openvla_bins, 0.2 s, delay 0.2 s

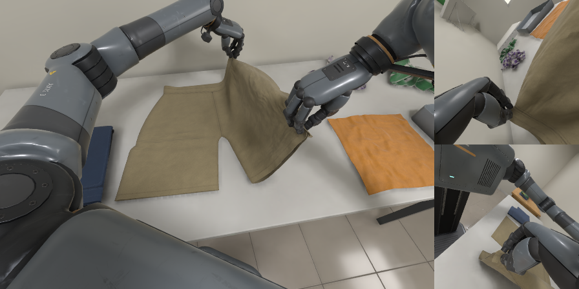R 182 -40 392, -2 58 81, -99 10 -11, 0, tips 17 42 121, 24 57 124, 6 59 125, -13 52 121. L 55 -334 697, 6 36 93, -95 29 -5, 0, tips 17 -43 123, 24 -56 126, 6 -54 125, -13 -49 121. Base. Head 22 54. Camera 1309, 0 -58 -81

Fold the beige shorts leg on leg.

109 126 120 128 128 128 0 128 128 128 128 128 128 128 128 128 128 128 128 115 127 123 128 130 128 0 128 128 129 128 129 128 128 129 128 128 128 128 128 128 128 128 128
